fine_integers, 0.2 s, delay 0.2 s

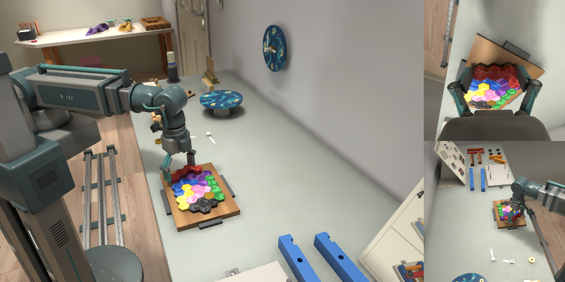R 129 -488 954, 0 0 -100, 98 -18 0, 84. Base. Camera -442 -978 1497, 72 47 -51, 52 -85 -5
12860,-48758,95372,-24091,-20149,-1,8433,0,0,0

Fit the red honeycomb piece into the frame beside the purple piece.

12861,-48762,94309,-24093,-20157,3,7451,5,13,1
